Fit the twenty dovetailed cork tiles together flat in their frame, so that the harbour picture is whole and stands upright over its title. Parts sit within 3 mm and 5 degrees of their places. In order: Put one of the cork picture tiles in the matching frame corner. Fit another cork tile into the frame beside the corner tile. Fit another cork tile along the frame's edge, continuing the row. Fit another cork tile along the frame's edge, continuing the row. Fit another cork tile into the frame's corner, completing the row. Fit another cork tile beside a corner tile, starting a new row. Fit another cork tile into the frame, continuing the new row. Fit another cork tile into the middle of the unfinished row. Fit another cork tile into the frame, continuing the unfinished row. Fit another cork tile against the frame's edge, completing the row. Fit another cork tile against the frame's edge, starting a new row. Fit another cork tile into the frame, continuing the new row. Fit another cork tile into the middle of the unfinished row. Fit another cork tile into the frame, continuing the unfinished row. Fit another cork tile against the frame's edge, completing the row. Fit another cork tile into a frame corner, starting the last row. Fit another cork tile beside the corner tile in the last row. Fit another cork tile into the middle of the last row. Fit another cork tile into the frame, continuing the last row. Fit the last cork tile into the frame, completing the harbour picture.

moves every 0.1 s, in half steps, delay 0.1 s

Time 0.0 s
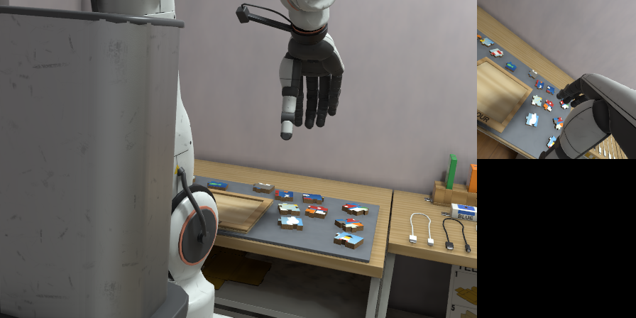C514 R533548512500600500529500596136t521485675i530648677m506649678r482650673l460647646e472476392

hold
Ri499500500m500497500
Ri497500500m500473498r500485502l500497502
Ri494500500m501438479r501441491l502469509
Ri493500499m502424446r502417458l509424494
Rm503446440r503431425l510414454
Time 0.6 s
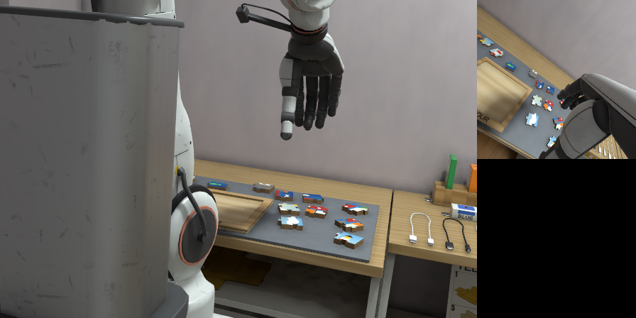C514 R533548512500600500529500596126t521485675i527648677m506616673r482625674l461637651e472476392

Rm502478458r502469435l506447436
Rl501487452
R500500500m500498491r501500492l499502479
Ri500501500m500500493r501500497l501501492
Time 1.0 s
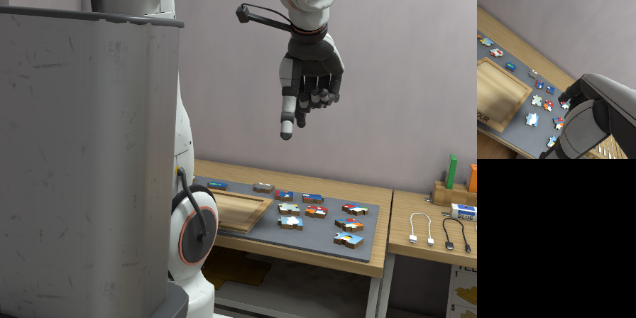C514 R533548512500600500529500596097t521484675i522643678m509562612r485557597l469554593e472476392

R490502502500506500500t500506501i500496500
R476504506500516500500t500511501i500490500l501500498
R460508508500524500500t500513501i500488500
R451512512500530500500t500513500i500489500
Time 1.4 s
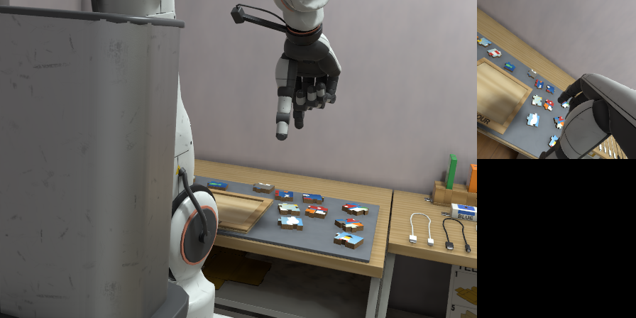C514 R529548513500600500536500593084t522493676i522635678m509562605r486557594l470555585e473477389

R445514514500534500500t500512500i500488500
R443512515500534500500t500512500i500488500
R440512517502536499500t500513500i500489500
R438514517502538499500t500512500i500488494
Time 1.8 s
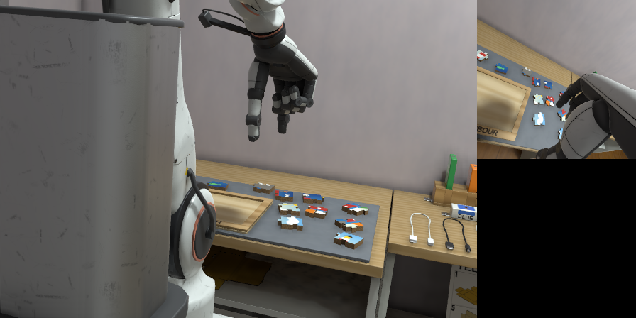C514 R519551515500600500555501583064t522507677i522622678m509562605r486557594l470555585e476477386

R436516518500540500500t500510499i499488488
R431518521499544503500t500509494i501488481
R415522525501554502500t500510486i500496491
R399524529500562500500t501508483i502497491
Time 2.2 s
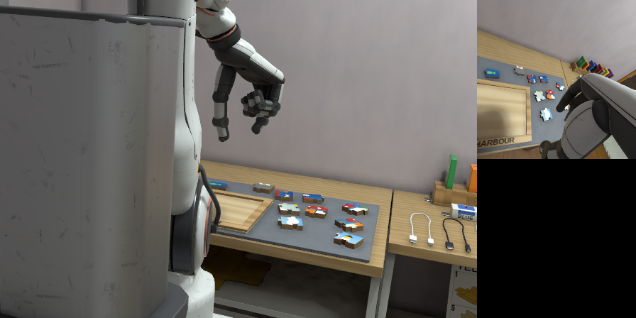C514 R504555519500600501578499563041t522521675i522604665m509562605r486557594l470555585e482476392

R389528531498566501500t500503491
R389530531497566503500t500504492i500499498
R389530529497568503500t500504498i500498501m500500499r500501499l501500499
R392528528497566503500t500500499i500499499m500499500r500501500
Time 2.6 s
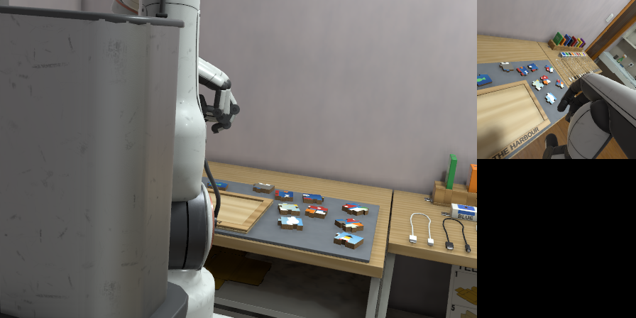C514 R481560526502600502598498519031t522530659i523601657m509562605r486557594l470555585e479475416

R392530528497564503500t500500501i500499499
R401528527497560503500t501505499i501495497m500500497r499500498l500501498
R416524522498552505500t501502497i500501500m500501500r500500501l500500501
R443518515498536505500t501500497m500500501r500500501l500500501
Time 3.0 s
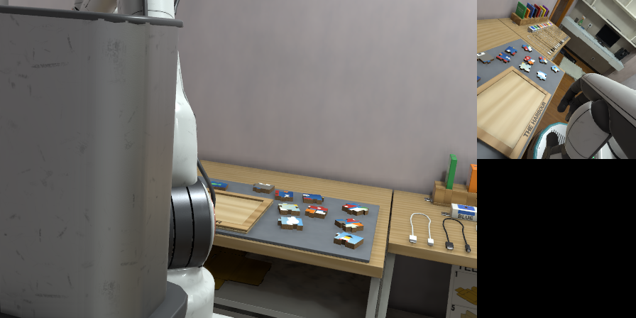C514 R456566532504600501594497466025t523534657i524598656m509562603r486557592l470556583e463487448

R471510508498520505500
R490502502t500499499i500501500m500500501
hold
hold
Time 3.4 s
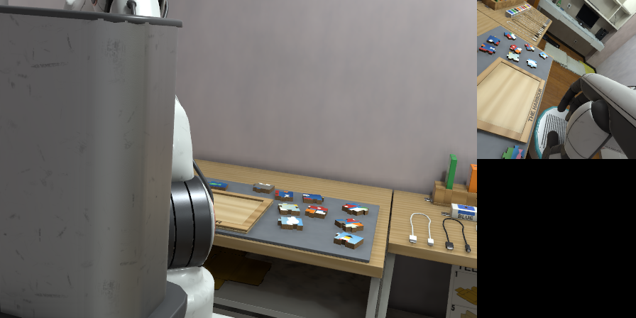C514 R449568534502600499589498454028t523532655i523601656m509562605r486557594l470555585e461490452

hold
hold
R504498498
hold
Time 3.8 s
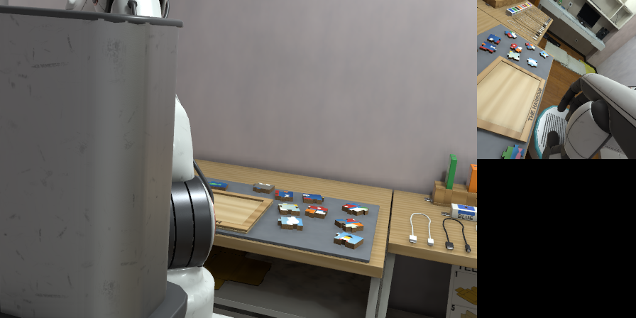C514 R450568534501600499589498454028t523532655i523601656m509562606r486557594l470555585e461490452

R503496497
hold
R501498497
B500501500
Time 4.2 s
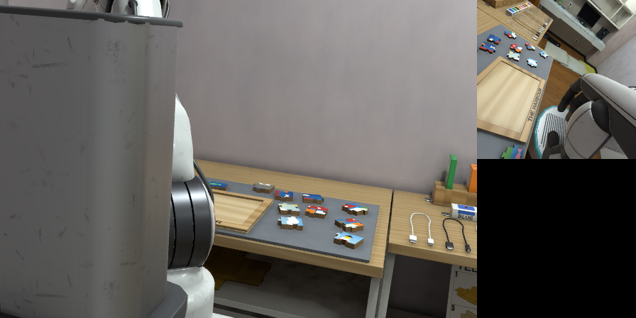C514 R450568534501600499589499454028t523532655i523601656m509562606r486557594l470555585e461490452

B503507500
B507519500
B513533500
B517544500
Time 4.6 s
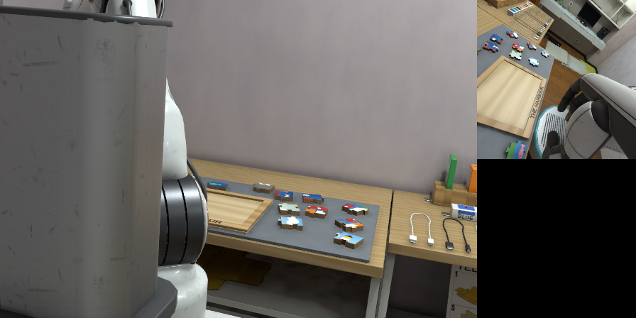C514 R444567538501600500589499454028t523532655i523601656m509562606r486557594l470555585e455490457

B520551500
B521555501
B521555501
B520552500
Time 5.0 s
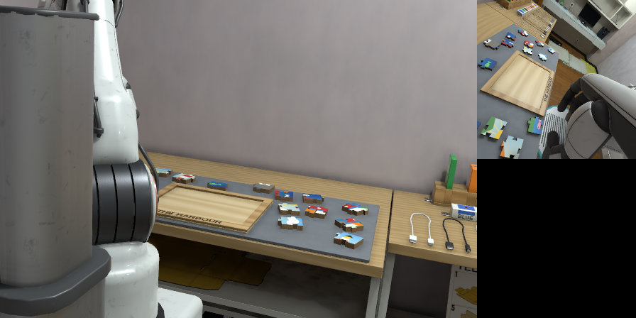C514 R426568552501600499589499454028t523532655i523601656m509562606r486557594l470555585e440490468

B517545500
B513534500
B508522500
hold
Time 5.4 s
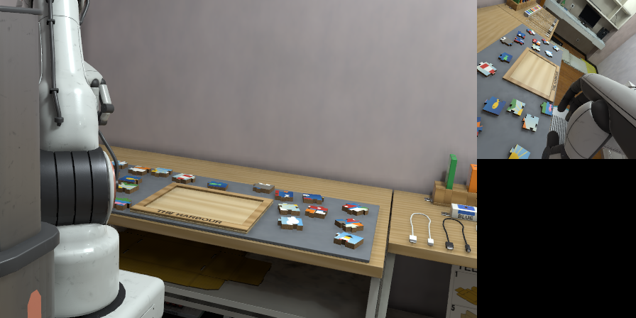C514 R410568565502600499589498454028t523532655i523601656m509562606r486557594l470555585e422490482

hold
hold
hold
hold
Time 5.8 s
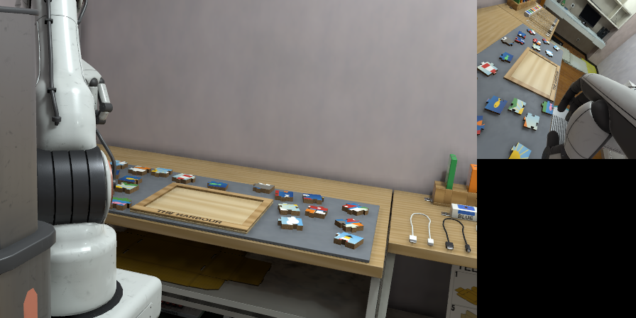C514 R411568564501600499589499454028t523532655i523601656m509562606r486557594l470555585e422490482

hold
hold
hold
R501506497e500510500
R501522497e500524500
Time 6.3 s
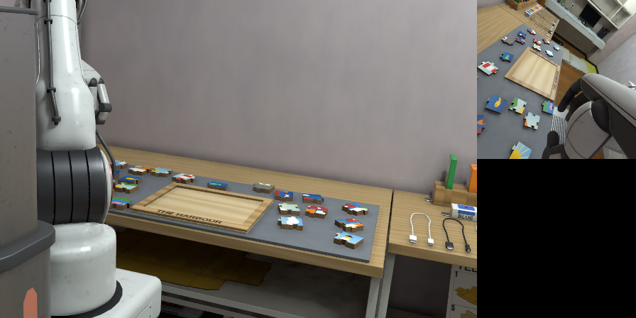C514 R410568564501600499589499454028t523532655i523601656m509562606r486557594l470555585e421491482

R501538497e498538501
R501548497e499544503
R501552497e499544503
R501544497e500542500
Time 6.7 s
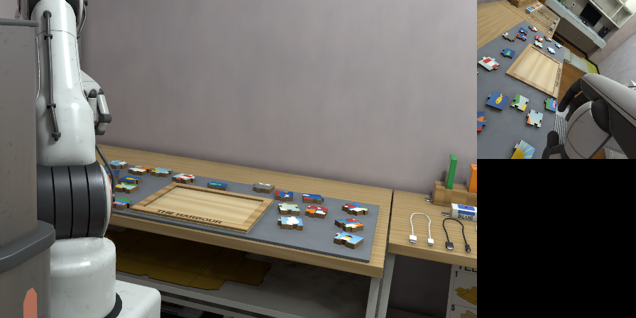C514 R410577564501600499589498454028t523532655i523601656m509562606r486557594l470555585e421500483

R501538497e500542500
R502538499e500542500
R502540499e500542500
R501534497e500540500
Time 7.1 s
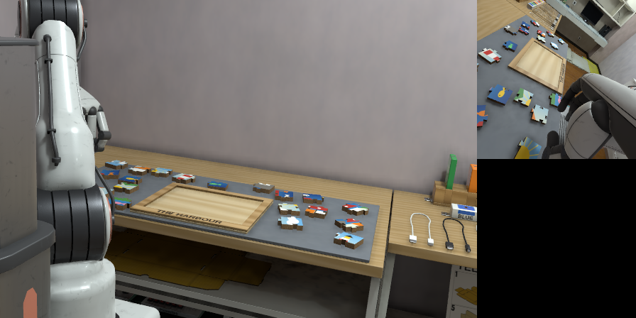C514 R410587564501600499589498454028t523532655i523601656m509562606r486557594l470555585e421509483

R501522497e501538497
hold
hold
hold
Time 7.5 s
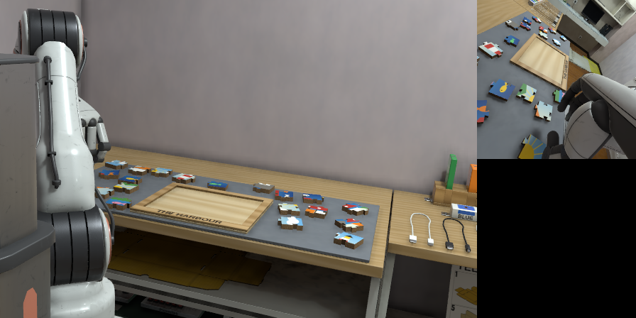C514 R410591564501600499589499454028t523532655i523601656m509562606r486557594l470555585e421513482

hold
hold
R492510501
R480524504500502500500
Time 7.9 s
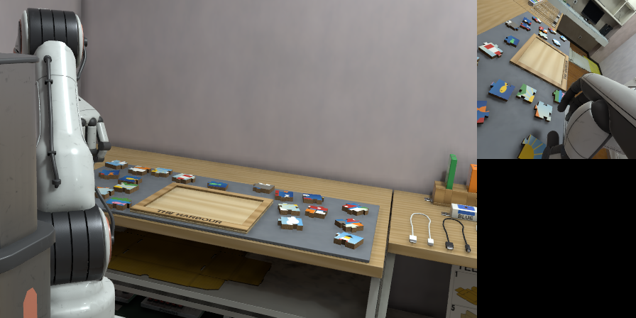C514 R410591564501600499589499454028t523532655i523601656m509562606r486557594l470555585e421514483

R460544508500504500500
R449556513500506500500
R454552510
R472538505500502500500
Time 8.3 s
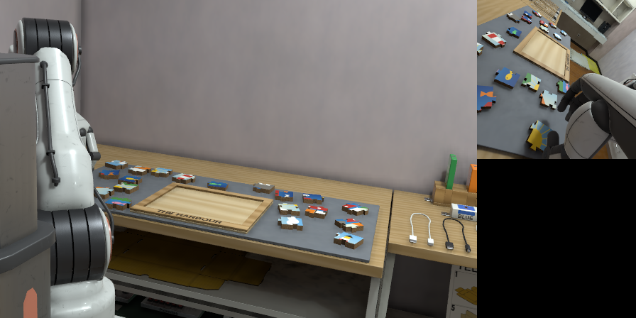C514 R401601567502600498587497451028t523532655i523601656m509562606r486557594l470555585e415520490

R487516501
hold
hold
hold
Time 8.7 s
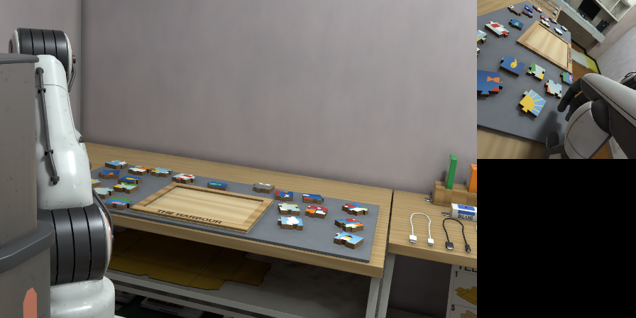C514 R398605567502600498587497451028t523532655i523601656m509562606r486557594l470555585e414522491

R511486506501502502500
R521474515500504500500
R536482528500508500500
R546500537500510500500
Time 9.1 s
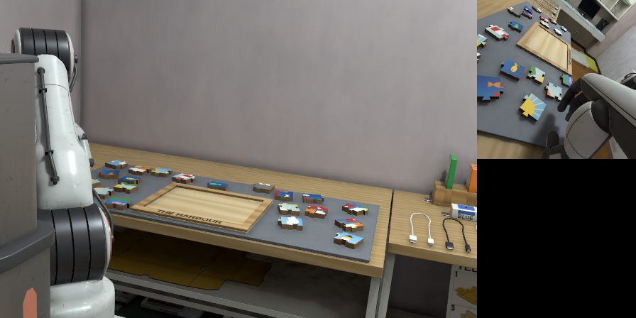C514 R401601570502600499586498449028t523532655i523601656m509562606r486557594l470555585e415523493

R543514534500508500500
R528518521
R512512508503502501500
hold
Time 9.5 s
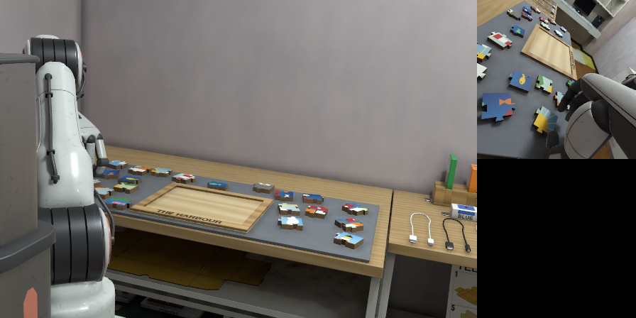C514 R408604576502600498583497445028t523532655i523601656m509562606r486557594l470555585e417526497

hold
hold
hold
hold
R501504497
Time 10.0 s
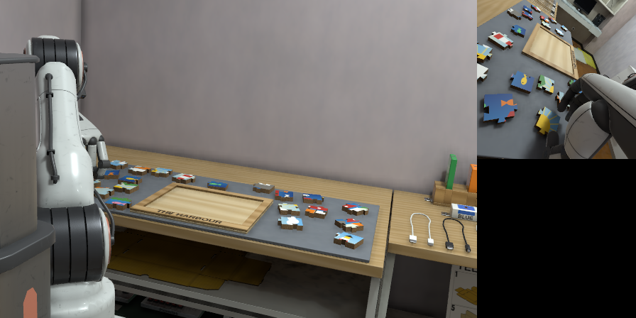C514 R408605577501600499583498444028t523532655i523601656m509562606r486557594l470555585e417526497

R502512499499500498500
R502514499
R501512497t501505500i500497500
Rt501511500i501492500
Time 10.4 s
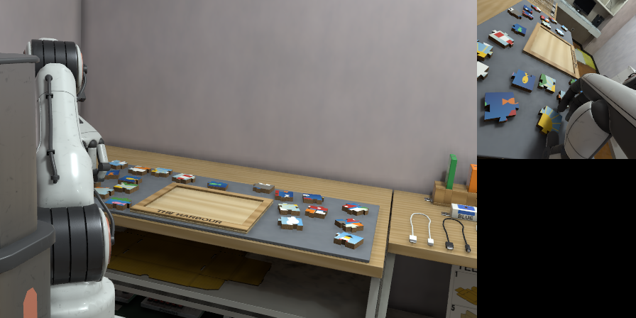C514 R409608577502600498583497444028t523533655i523601656m509562606r486557594l470555585e417527498

Rt501512500i501488500
Rt500502499i500498499m500500499r500500499l500500499
Rt500507496i501493496m500500496r500500496l500501497
Rt501512494i502488493m500499495l501501496
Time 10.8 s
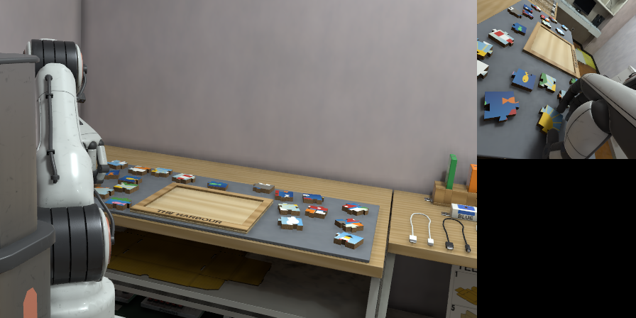C514 R409608576502600499583497444022t524537656i523598658m509562605r486557593l470555584e417527498

R501496497t501514495i502487494m500500495r500500496l501501496
R501482497i502486495m500500495r500500496l501501496
R502466499501498502500m500500496r500500496
R508462499501490502500t501515495m500500496r500501496l501501497
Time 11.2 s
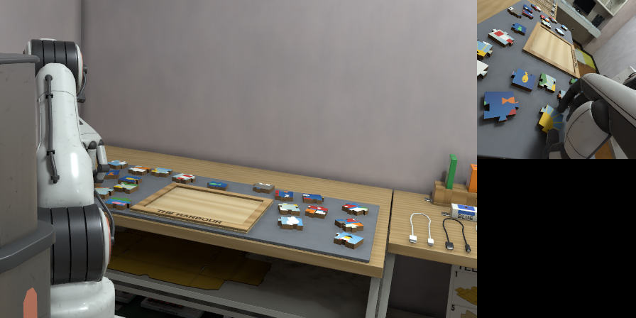C514 R409606577502600499583498445022t524537655i524598657m509562598r486557587l470557579e417526497

R516466498500478500500m501500496r499501496l500501497
R528476499499458498500m501500496r499501496l500501497
R539484499501442497500m500500496r499501496l500501497
R548492500502430499500
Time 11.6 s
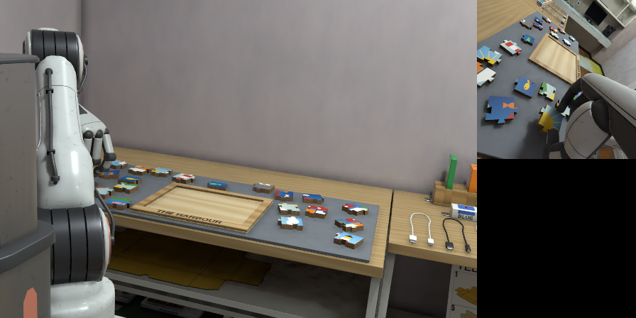C514 R412600577502600499592498460022t524537655i524598657m509562594r486558583l470558575e419521492

R553494502502422499500m500501497r500502498l500501498
R555496501502420499500
R555496501504420500500m500502498r500502498
R555496501504420500500
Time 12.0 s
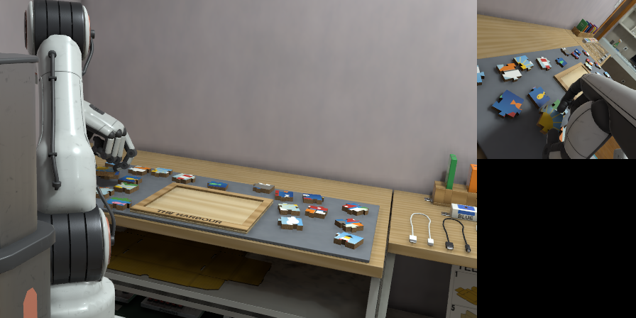C514 R424599578502600500597498523022t524537655i524598657m509563590r486560580l469560573e430505470

R554496499504420498500
R556498500504418498500
R554498499503422501500
R545496499503436503500
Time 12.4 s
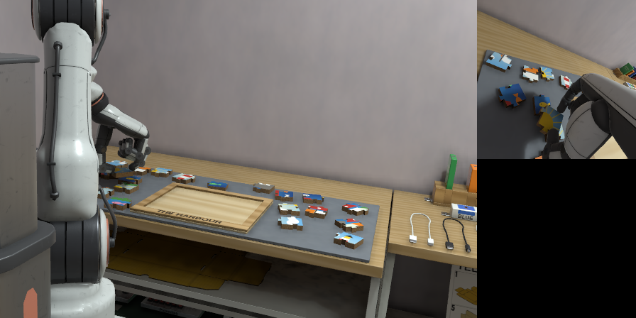C514 R435600579501600501567499575023t524537655i524598657m509564589r486561579l469560572e439500453

R537496500503450501500
R530498500503456501500
R529498501503458501500
R529496501503464501500
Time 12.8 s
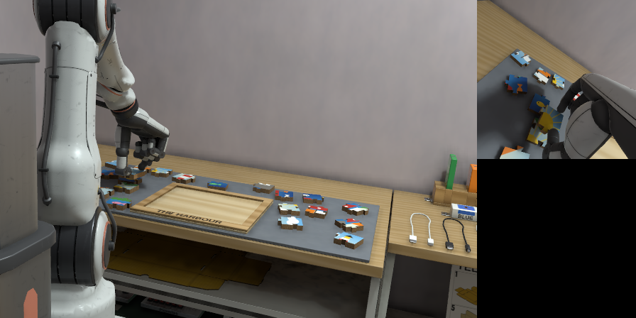C514 R442600579500600501533499594023t524537655i524598657m509564589r486561579l469560572e442499448

R526498500501468502500
R523500499501470502500
R522498502501470502500
R522498502501468502500
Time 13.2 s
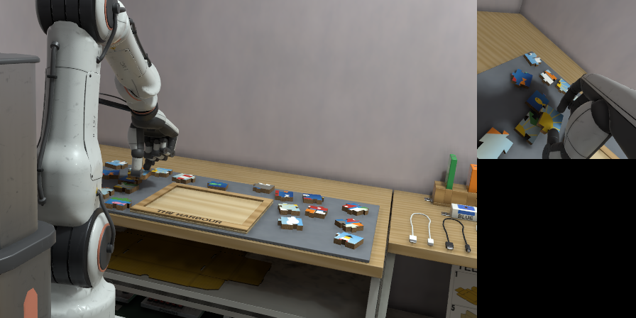C514 R447599579499600501509499600023t524537655i524598657m509564589r486561579l469560572e443499449

R524498501501466502500
R523498499501466502500
R522498500501466502500
R522498502501466502500
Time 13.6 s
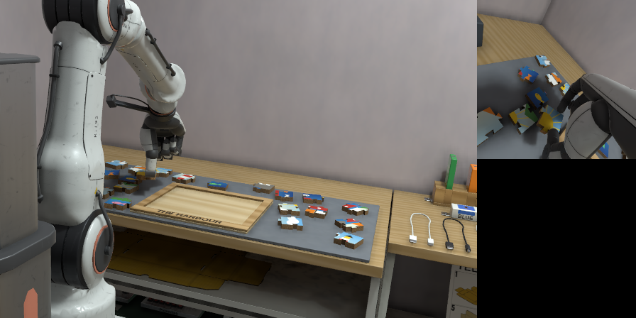C514 R452599580498600501484499599023t524537655i524598657m509564589r486561579l469560572e446499452

R527498502500460500500
R533498501500452500500
R538500502501446502500
R542500502499438503500
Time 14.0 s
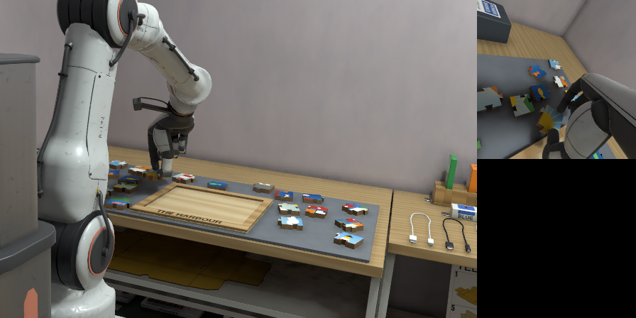C514 R457599580498600501458499591023t524537655i524598657m509564589r486561579l469560572e449501458

R548500501498428501500
R551504503498426501500
R548508501496432502500
R537514500496446500500
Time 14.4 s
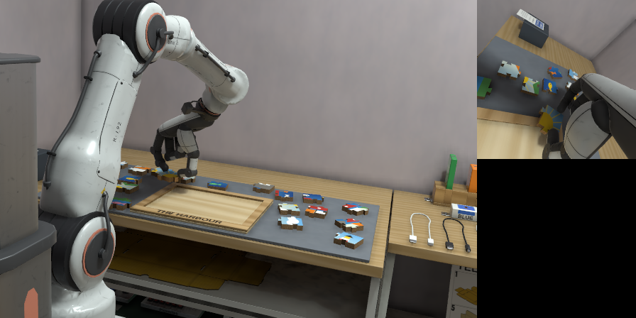C514 R468599581497600500415498553023t524537655i524598657m509564589r486561579l469560572e462511479

R525516498496462500500
R514512496496480500500
R506506498497492499500
hold
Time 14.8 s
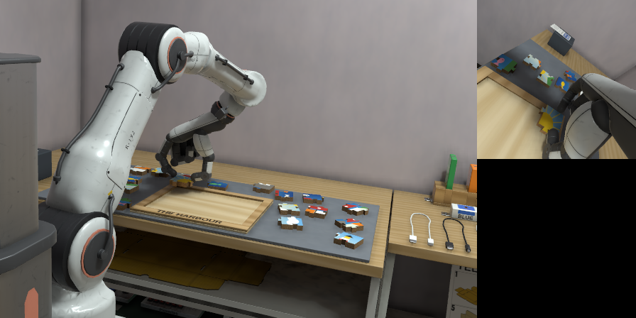C514 R473602581497600498405498531023t524537655i524598657m509564589r486561579l469560572e465516486

hold
hold
hold
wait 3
R498504496498498501500
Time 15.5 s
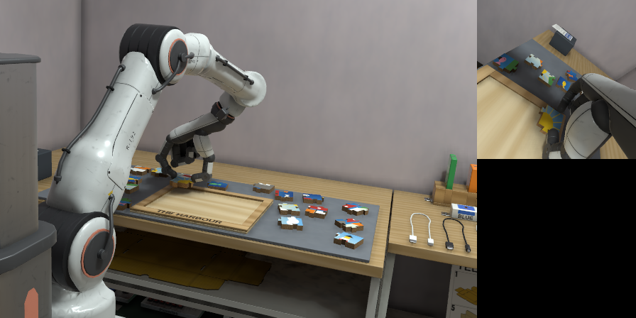C514 R473602581498600498405498530023t524537655i524598657m509564589r486561579l469560572e465516486

R498508496498496501500
R499510498
R499508498
R499510498
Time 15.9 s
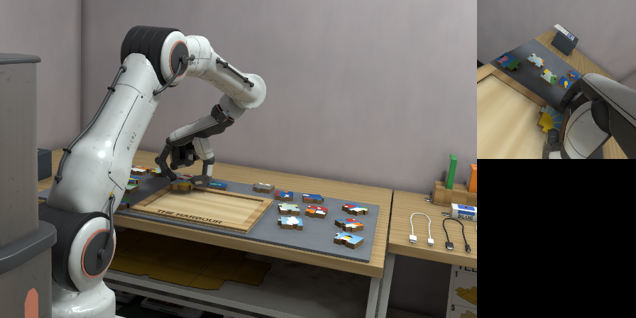C514 R472605581497600497404498529023t524537655i524598657m509564589r486561579l469560572e466517487

R499510498
hold
hold
hold
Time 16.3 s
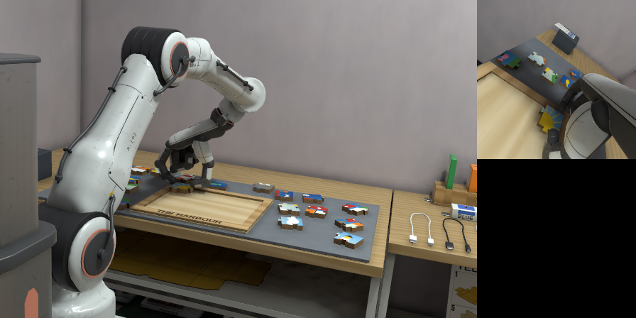C514 R472606581497600497404498529023t524537655i524598657m509564589r486561579l469560572e466517487

hold
R502500499
R502504499t500511496i502489496
Rt500504499i501496499
Rt500499500i500501500
Rt500498500
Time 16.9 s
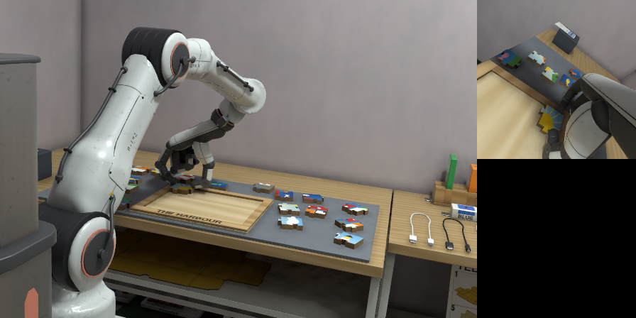C514 R472607581497600497404498529023t524537655i524598657m509564589r486561579l469560572e466518488

Rt500497500i499503500
R500498500t500496500m500499504r500499502l500499502
Rm500499508r500495505l501497507
Ri500500499m500499508r500497508l500498505
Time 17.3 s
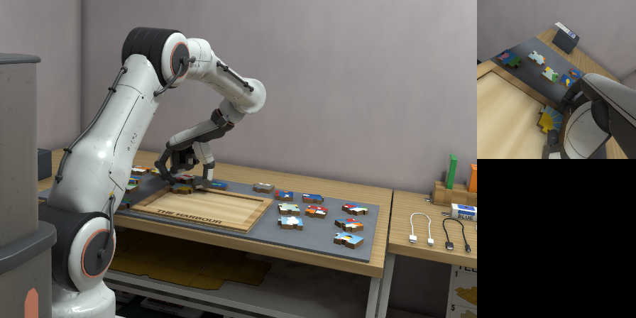C514 R472607582497600497404498529028t524533655i523601657m509563591r486560581l469559574e466518488

R499496498m500500509r500499505l502497505
R499486498t499500499m500500508r500500503l501498504
R499474498m500499507r500500503l501498504
R498472505500508500500r500500503
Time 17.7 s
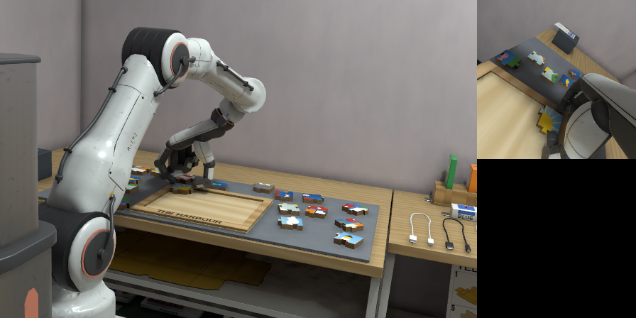C514 R472606582497600497404498529028t524532655i523601656m509563601r486557587l470555580e466517487

R491478515500522500500r500500503l501500502
R485488530502540499500r500500503l501501502
R479492543502554499500r500500503
R474494552504568498500r500500503
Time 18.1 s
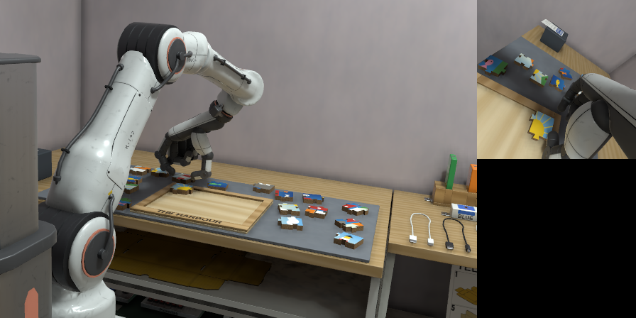C514 R470601587497600497413499548027t523532654i523601656m509562605r486557592l470555584e463514484

R472496557504574498500l500500501
R473496555506572498500
R474498552506566498500
R478498546505560496500
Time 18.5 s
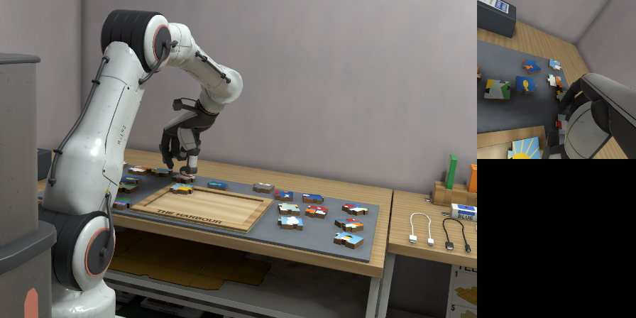C514 R465601599497600498449500586027t523532654i523601656m509562605r486557594l470555585e456510479

R480498541505552496500
R481496536505546496500
R482498534503544497500
R483502533503542497500
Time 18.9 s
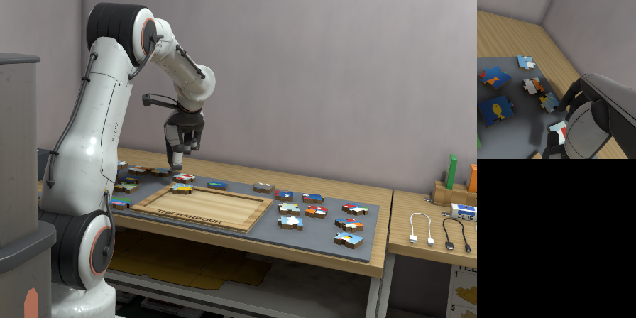C514 R461601607498600499481500598027t523532654i523601656m509562605r486557594l470555585e452509478

R485506532503542497500
R485508530503540497500
R486512528503534497500
R490516522503526497500
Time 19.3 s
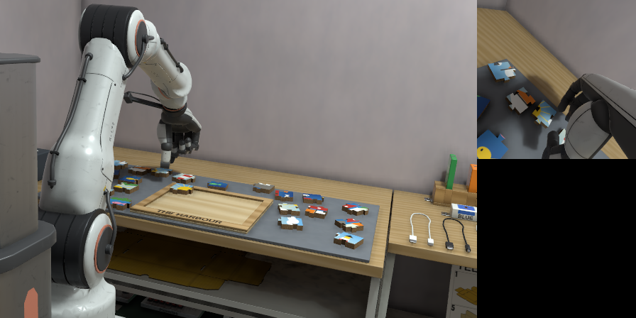C514 R458603614499600500512500599027t523532654i523601656m509562605r486557594l470555585e448510481

R494512511501514497500
R499504503
R502498499502500499500
hold
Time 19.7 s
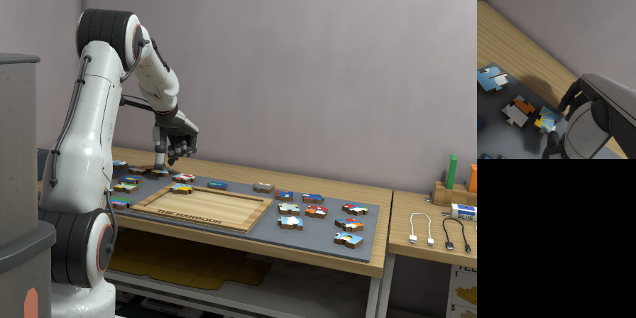C514 R456605617501600501524499597027t523532654i523601656m509562605r486557594l470555585e446511484

hold
R499504498
R499510498
R499514498500498500500
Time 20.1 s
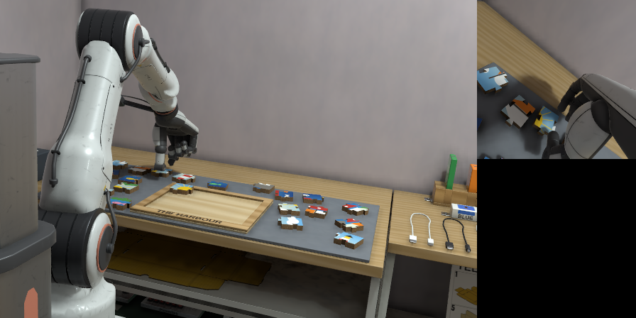C514 R456606618501600501524499597027t523532654i523601656m509562605r486557594l470555585e446512484

R499512498t501505500i500498500
R501506497t501510500i501492500
Rt501512500i501488500
Rt500501500i500499500
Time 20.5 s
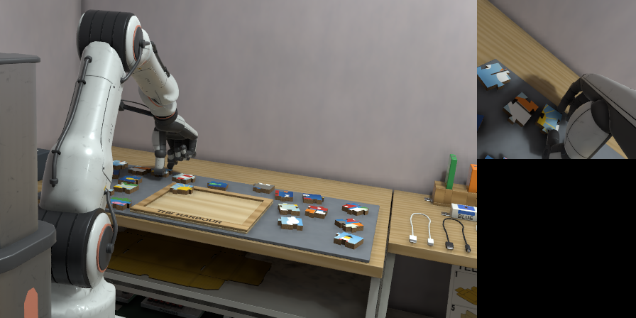C514 R456608618501600501523499597022t524537655i523598657m509562605r486557594l470555585e446512485

Rt500505497i501495496m500500497r500501497l500500497
Rt501511495i502490494m500499495r500500496l501500496
R502496499t501513495i502487494r500500496l501501496
R502482499i502487495m500500495r500500496l501501496
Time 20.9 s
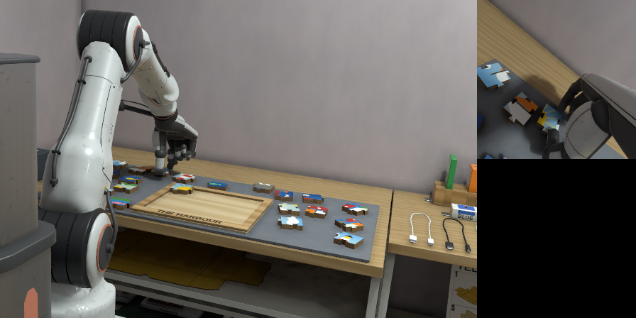C514 R456608617501600501523499597022t524537655i524598656m509561601r486557591l470555582e446512485

R503466497t501514495m500500495r500500496l501501496
R509456485r500500496
R518460471500502500500m500500496r499501496l500501497
R533472449501504502500m500500496r499501496l500501497
